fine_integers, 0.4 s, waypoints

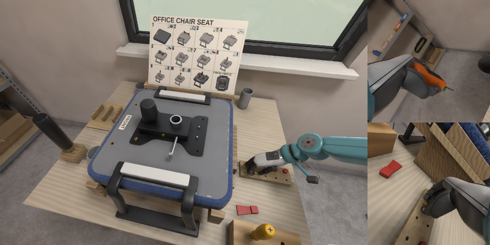R 386 -339 36, 0 -1 -100, 35 94 0, 17, tips 15 32 124, 24 65 125, 6 64 125. L 583 599 300, -2 5 -100, -67 -74 -2, 35, tips 22 -21 124, 23 -72 126, 7 -69 125. Base. Camera 153 -11 644, 66 -9 -75, -14 -99 0
38587,-33949,3645,5550,30887,-74,1710,1520,3224,12364,2383,6490,12523,620,6378,12526,58269,59867,29982,-28948,11171,558,3480,2193,-2065,12400,2261,-7153,12554,739,-6938,12463,0,0,0

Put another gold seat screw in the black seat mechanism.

38561,-33976,3503,5558,30880,-72,1087,1529,3579,12414,2360,5874,12522,618,5840,12524,58248,59846,30109,-28946,11170,551,1989,2222,-6267,10696,2062,-4737,11825,612,-5120,11660,-5,-1,0
